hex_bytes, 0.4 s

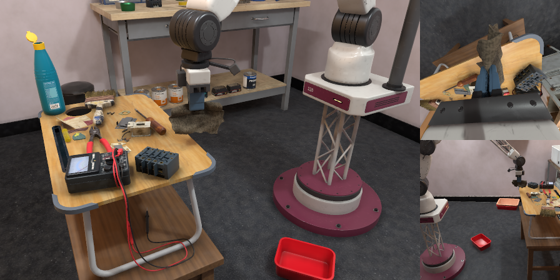R -37 330 813, -1 100 0, 25 0 -97, 4. Camera 1155, 0 47 88, 100 0 0

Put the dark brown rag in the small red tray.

BEC7397F3810809A54FFF
